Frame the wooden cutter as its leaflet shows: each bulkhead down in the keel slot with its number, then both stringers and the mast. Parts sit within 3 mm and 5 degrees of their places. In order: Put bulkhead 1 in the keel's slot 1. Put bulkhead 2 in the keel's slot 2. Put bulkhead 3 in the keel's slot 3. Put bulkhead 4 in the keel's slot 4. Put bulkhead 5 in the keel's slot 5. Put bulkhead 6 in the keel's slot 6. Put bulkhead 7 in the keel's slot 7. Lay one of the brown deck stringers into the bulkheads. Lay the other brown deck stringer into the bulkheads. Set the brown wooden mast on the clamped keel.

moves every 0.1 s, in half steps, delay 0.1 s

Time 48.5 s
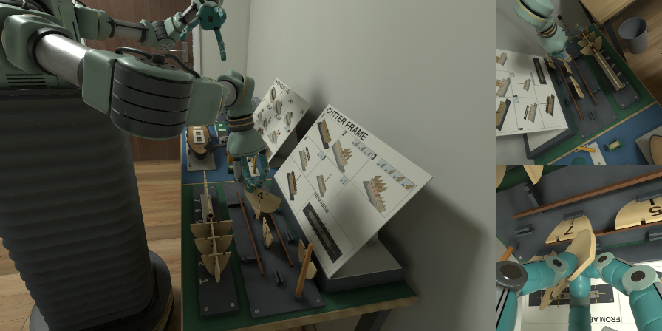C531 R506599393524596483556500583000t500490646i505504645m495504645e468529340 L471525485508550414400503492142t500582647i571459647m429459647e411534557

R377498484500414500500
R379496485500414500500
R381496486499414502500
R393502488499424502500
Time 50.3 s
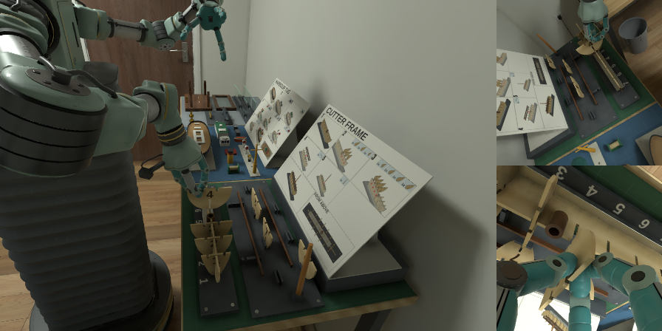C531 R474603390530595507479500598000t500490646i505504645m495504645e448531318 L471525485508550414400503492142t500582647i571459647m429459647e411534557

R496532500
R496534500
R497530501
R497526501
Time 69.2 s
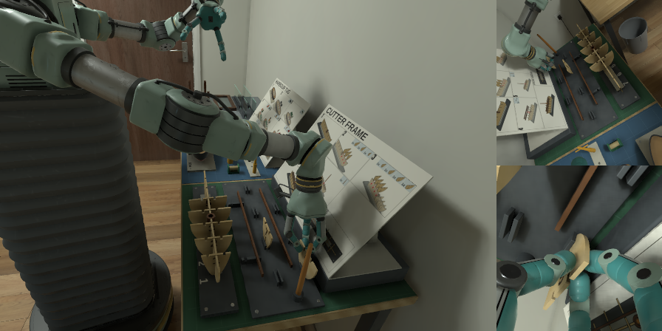C531 R542626370505596473598500521007t500488647i509506647m489507647e474546364 L471525485508550414400503492142t500582647i571459647m429459647e411534557

Rt500507496i492494495m506495496
Rt500520489i479487485m518489486
Rt500529481i469481473m528483474
R496492500t500530479i469480471m529482472
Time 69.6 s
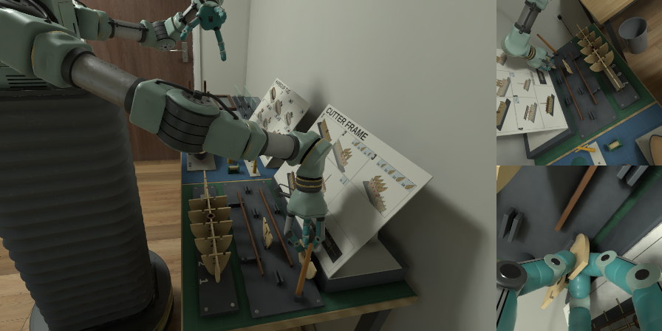C531 R542626370505596473598500521001t500489646i506504645m494504645e474546364 L471525485508550414400503492142t500582647i571459647m429459647e411534557

R496478500i469481470m530482471
R495458502500498500500t500528480
R491424505500490500500
R485396508500478500500
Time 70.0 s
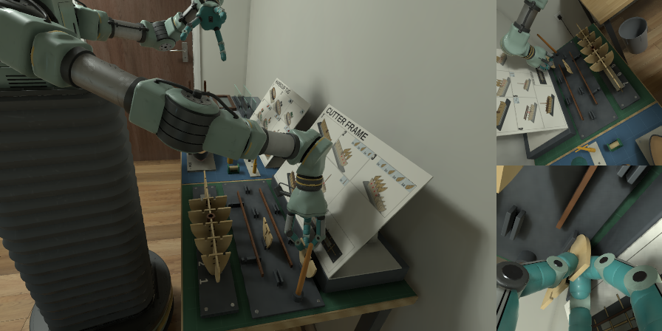C531 R542624370505596473598500521000t500491646i504505645m494505645e474545363 L471525485508550414400503492142t500582647i571459647m429459647e411534557

R461386522501462498500
R437390535500450500500
R411408549500440500500e471450416
R385430566500430500500
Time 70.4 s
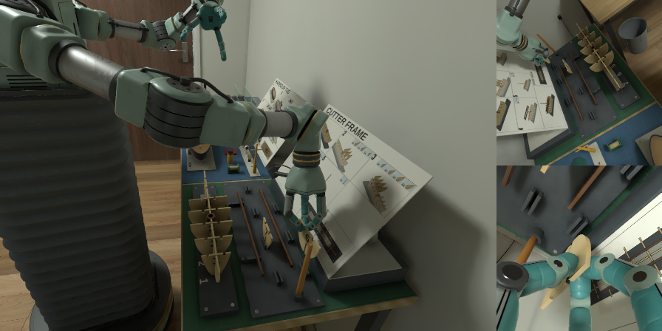C531 R538609373510596474593500536000t500491646i504505645m494505645e472537351 L471525485508550414400503492142t500582647i571459647m429459647e411534557

R364454578499422502500
R349474586499416502500
R345488591499414502500
R343496590499414502500
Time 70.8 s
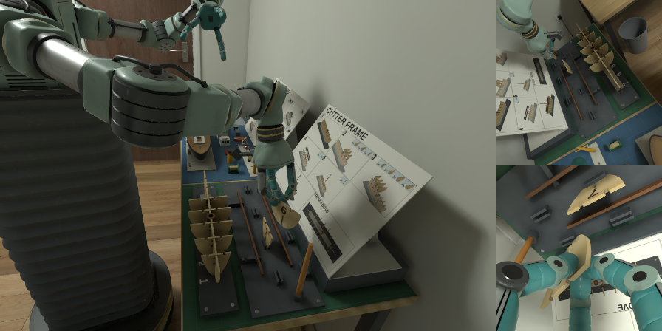C531 R520600383520596480572499569000t500491646i504505644m494505645e467532339 L471525485508550414400503492142t500582647i571459647m429459647e411534557

R343498590501414503500
R346498589501414503500
R346498589501414503500
R346498589499414502500
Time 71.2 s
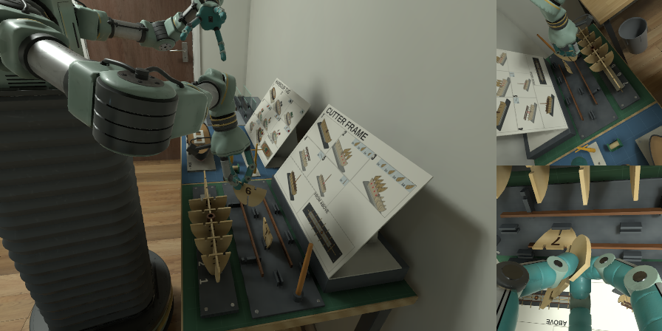C531 R497599397527596491534500594000t500491646i504505644m494505645e464533335 L471525485508550414400503492142t500582647i571459647m429459647e411534557

R357502583500420500500
R382508568500434500500
R415512549502452501500
R450510527
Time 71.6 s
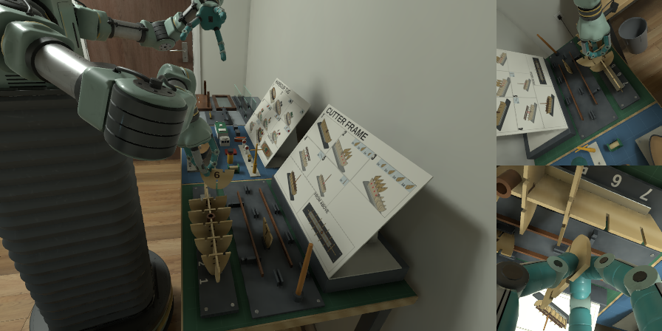C531 R475600411528596502491500600000t500491646i504505644m494505645e466537340 L471525485508550414400503492142t500582647i571459647m429459647e411534557

hold
R489500504
hold
hold
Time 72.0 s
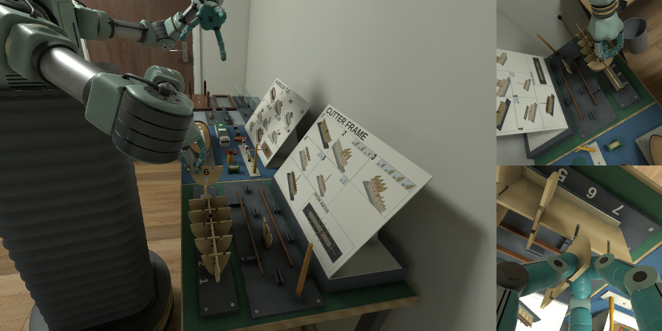C531 R469601414527596506479499598000t500491646i504505644m494505645e467540342 L471525485508550414400503492142t500582647i571459647m429459647e411534557

hold
hold
hold
R500498500
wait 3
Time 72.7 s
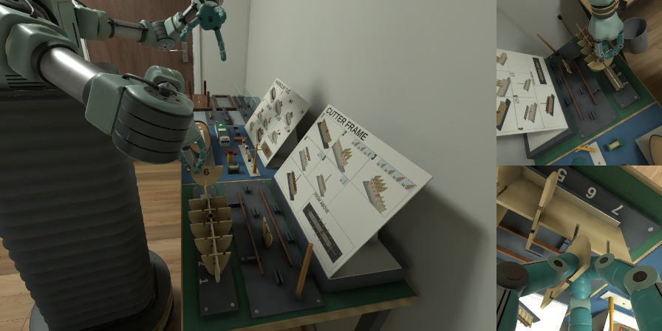C531 R469601414527596506479499598000t500491646i504505644m494505645e467540342 L471525485508550414400503492142t500582647i571459647m429459647e411534557

R497502501499496497500
R497508501497494496500
R497512501498494495500
R497516501497496496500
R497522501
